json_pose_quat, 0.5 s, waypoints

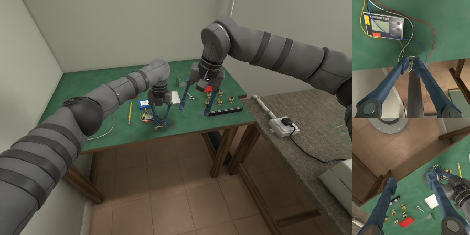R 531 -105 230, 2 18 -98, 24 95 18, 78. L 632 26 58, -16 2 -99, -17 -98 1, 13. Camera 100 -6 628, 70 -5 -72, -7 -100 0
{"right": {"position": [0.531, -0.105, 0.230], "rotation": [0.001, -0.122, -0.988, -0.092], "gripper": 0.078}, "left": {"position": [0.632, 0.026, 0.058], "rotation": [0.002, -0.993, 0.087, 0.082], "gripper": 0.013}}

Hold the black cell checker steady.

{"right": {"position": [0.602, -0.065, 0.178], "rotation": [0.073, -0.407, -0.878, -0.241]}, "left": {"position": [0.648, 0.098, 0.064], "rotation": [0.040, -0.899, 0.429, 0.082], "gripper": 0.003}}
